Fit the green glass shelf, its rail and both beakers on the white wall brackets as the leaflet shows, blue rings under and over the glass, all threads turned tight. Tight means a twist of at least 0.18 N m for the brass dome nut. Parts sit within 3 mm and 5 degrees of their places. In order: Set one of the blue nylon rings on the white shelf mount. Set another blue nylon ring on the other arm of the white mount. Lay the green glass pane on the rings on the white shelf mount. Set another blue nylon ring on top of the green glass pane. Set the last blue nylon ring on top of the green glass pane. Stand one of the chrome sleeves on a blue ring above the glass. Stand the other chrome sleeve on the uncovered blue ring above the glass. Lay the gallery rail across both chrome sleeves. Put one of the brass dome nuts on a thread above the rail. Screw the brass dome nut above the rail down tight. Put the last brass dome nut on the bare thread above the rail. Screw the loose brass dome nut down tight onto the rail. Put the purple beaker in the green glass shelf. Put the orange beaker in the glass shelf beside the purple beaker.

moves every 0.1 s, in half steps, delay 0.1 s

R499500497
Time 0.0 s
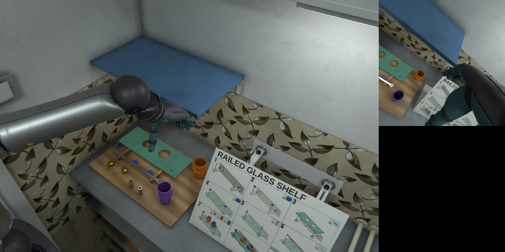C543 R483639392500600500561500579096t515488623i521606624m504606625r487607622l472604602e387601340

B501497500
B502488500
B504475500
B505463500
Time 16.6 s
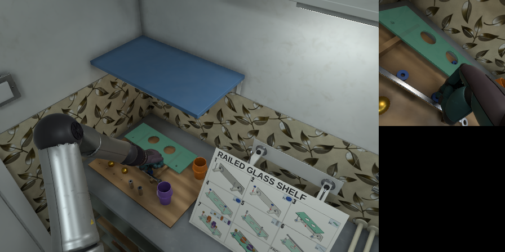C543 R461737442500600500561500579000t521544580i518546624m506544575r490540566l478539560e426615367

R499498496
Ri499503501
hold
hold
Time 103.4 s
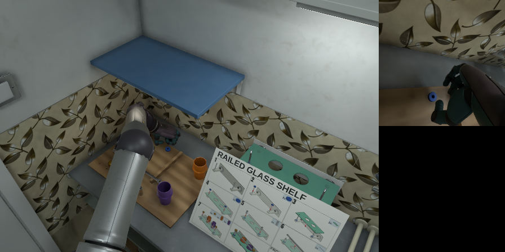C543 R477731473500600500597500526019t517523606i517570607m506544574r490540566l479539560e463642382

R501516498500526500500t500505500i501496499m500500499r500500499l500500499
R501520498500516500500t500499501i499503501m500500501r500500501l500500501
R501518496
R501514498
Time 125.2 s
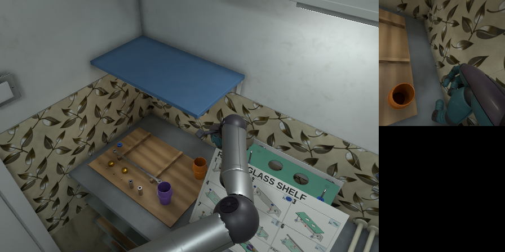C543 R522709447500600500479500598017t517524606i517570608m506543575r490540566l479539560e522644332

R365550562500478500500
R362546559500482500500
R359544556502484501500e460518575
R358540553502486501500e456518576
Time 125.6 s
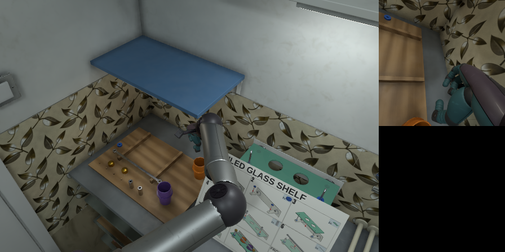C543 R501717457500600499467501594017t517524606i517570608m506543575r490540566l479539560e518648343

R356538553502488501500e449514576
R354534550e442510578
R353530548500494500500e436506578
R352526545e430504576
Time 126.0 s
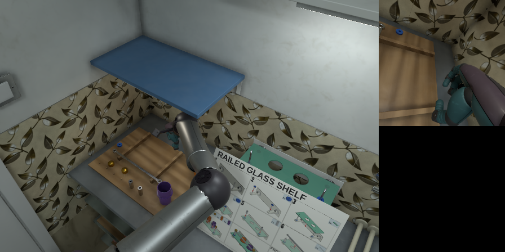C543 R479723465500600500462500592017t517524606i517570608m506543575r490540566l479539560e510650355

R359522541
R396516528
R438508515
hold
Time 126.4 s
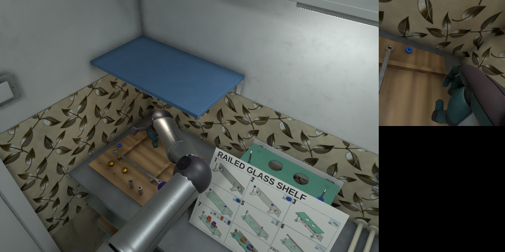C543 R459727472500600499460501592017t517524606i517570608m506543575r490540566l479539560e500650366

hold
hold
hold
R456502511
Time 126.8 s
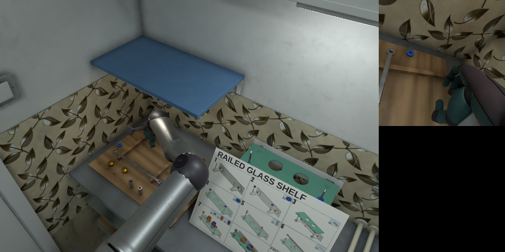C543 R458727472500600500461500592017t517524606i517570608m506543575r490540566l479539560e498650367

R412506523500502500500
R371512533500504500500e416498556
R354516533501506498500e402500560
R351522530503508499500
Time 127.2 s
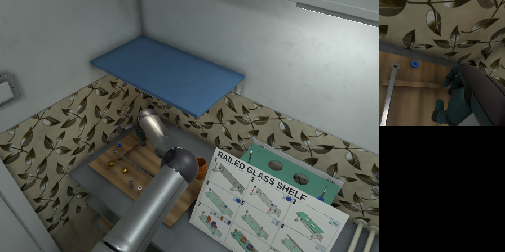C543 R445729476500600499462501592017t517524606i517570608m506543575r490540566l479539560e492649372

R358528526503510499500
R395534517
R436536508
R474528502
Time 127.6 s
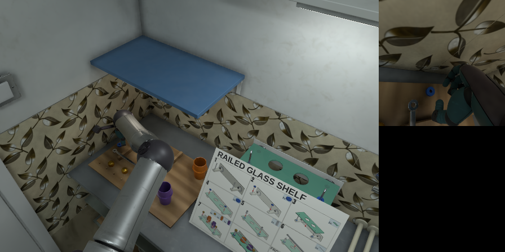C543 R425733480500600500466500594017t517524606i517570608m506543575r490540566l479539560e476650380

R490516499
hold
hold
hold
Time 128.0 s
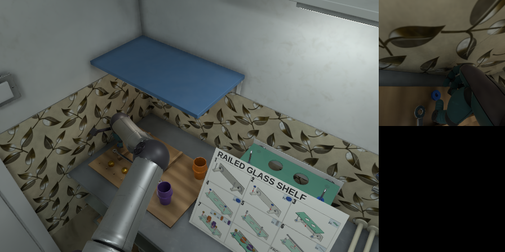C543 R423736480500600500466500594017t517524606i517570608m506543575r490540566l479539560e473651382

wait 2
R501502498
R501506498
R501510498
R501510498
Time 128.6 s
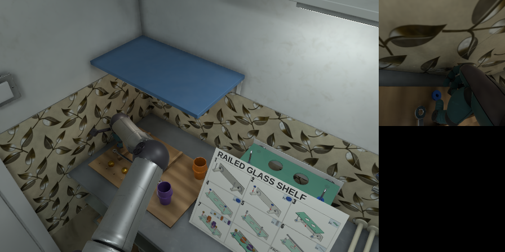C543 R423737481500600500466500594017t517524606i517570608m506543575r490540566l479539560e473652382

R501512498
R501512498
R501512498
R501510498
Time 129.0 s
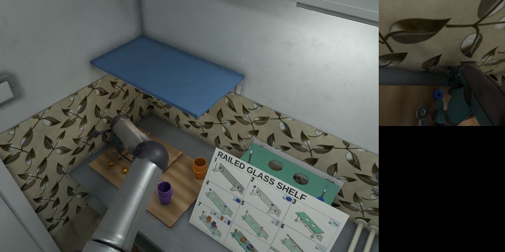C543 R423739481500600500466500594017t517524606i517570608m506543575r490540566l479539560e472653383

R499510496
R499512496
R499510496
R501510498
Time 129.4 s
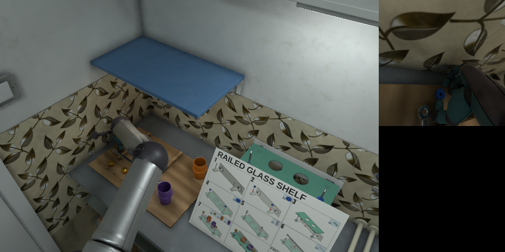C543 R423741481500600500466500594017t517524606i517570608m506543575r490540566l479539560e472654383

R501508498
R501508498
R501508496
R501508496
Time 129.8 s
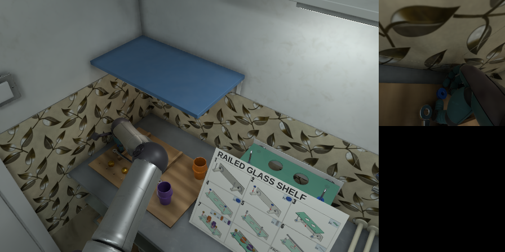C543 R423743481500600500466500594017t517524606i517569608m506543575r490540566l479539560e472655383

R501510496i500501500
R501498496
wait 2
Ri500501501
hold
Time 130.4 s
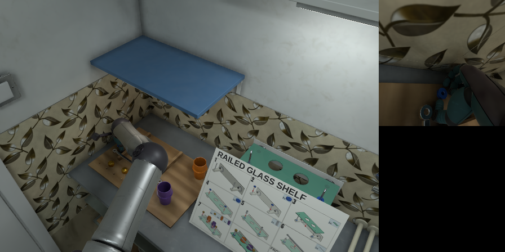C543 R423743481500600500466500594017t517524606i517570607m506543575r490540566l479539560e472655383

hold
Rt500505500i500496501
hold
R499498496i500495500
Ri501495500
Ri501495500
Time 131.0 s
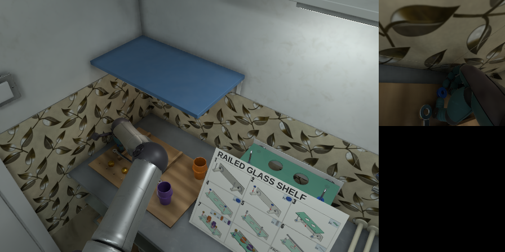C543 R423743481500600500466500594011t517528606i517566608m506543575r490540566l479539560e472655383

Rt500498500i500499500
Rt500500499i500499499m500500499l500500499
Rt501503498i500497498m500500497r500500497l500500497
R501496498
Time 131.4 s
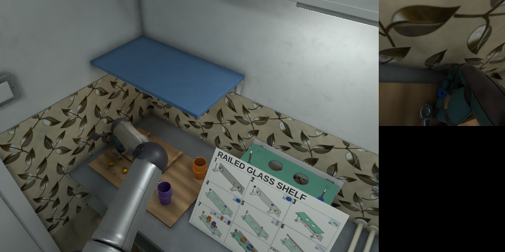C543 R423743481500600500466500594011t517527606i518564608m506543574r490540566l479539559e472655383

R501490498t501504499i501496499m500500497r500500497l501500497
R501480498i501495499m500500497r500500497l501501498
R501470498t500503499m500500497r500500497l501501498
R501464498t500504499m500500497r500500497l500500498
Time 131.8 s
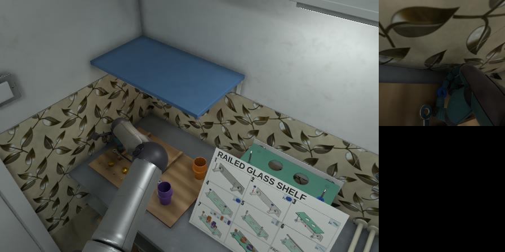C543 R423742481501600500466500594009t518530606i518563607m506543571r490540562l479540556e472654383

R501464498m500500497r500500497l500500498
R501472496
R499482496m500500497r500501498l500501498
hold
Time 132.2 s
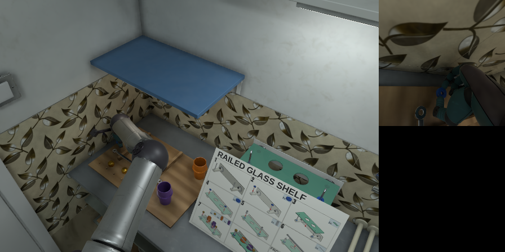C543 R423737481501600500466500594008t518530606i518563608m506543567r491540559l479540553e472652382

Rm500500497
Rm500501498r499501499l500501499
hold
hold
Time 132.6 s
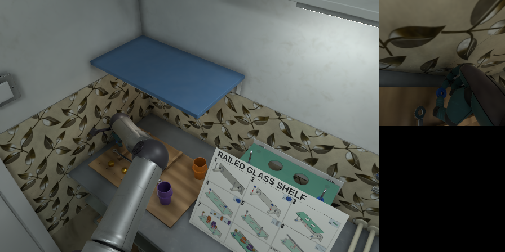C543 R423736481500600500466500594008t518530606i518563608m506544563r490541557l478541552e472651382

R514496496m500501499r500502499
R529494495
R554488491500502500500
R575484485
R599480474499504502500e571488465
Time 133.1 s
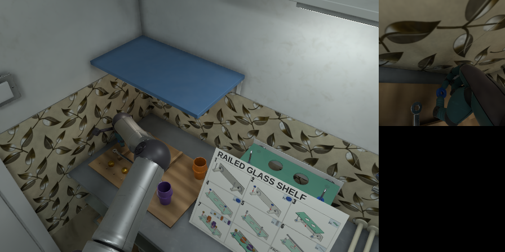C543 R426736480501600500466500594009t518530606i518563608m506545562r490543556l478542551e475651381

R619476466499504502500e582484456
R632474458500506500500e590482446
R637470455500506500500e591480438
R639468452500506500500e587482434
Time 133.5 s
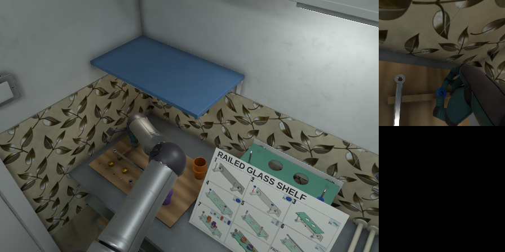C543 R443733476500600500468500595009t518530606i518563608m506545562r490543556l478542551e486648375

R639468450500506500500e584486431
R637468451500506500500e581492430
R637466451
R637464451
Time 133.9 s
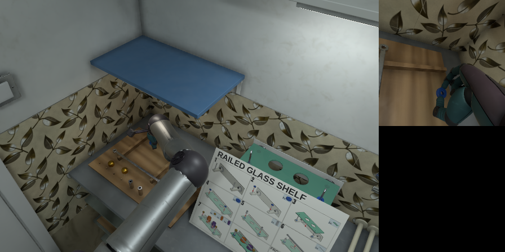C543 R464728469500600500471500596009t518530606i518563608m506545562r490543556l478542551e499645364

R639462452
R636458453
R636456453e557514431
R635452450500498500500e555520432
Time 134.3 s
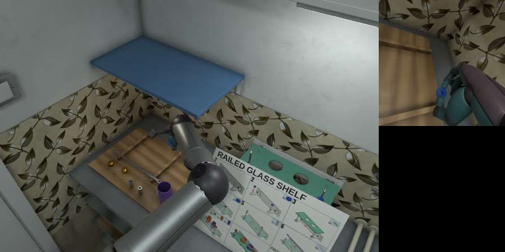C543 R485723462500600500472500596009t518530606i518563608m506545562r490543556l478542551e510644353

R633448450500496500500
R630444447
R626440445500496500500
R623438442497496501500
